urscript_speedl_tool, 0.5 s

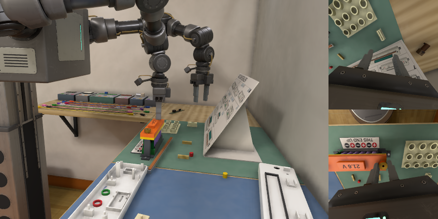R -16 235 899, 0 100 0, -3 0 100, 23. L 180 195 1084, 0 100 0, 78 0 62, 55. Camera 337, 1 23 97, 100 -3 0

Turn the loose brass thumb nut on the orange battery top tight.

speedl(in_tool([0.000, -0.001, -0.001, 0.00, 0.00, 0.36]), a=5) # right
rq_move(228) # right
speedl(in_tool([0.000, 0.000, 0.000, 0.00, 0.00, 0.00]), a=5) # left
rq_move(127) # left
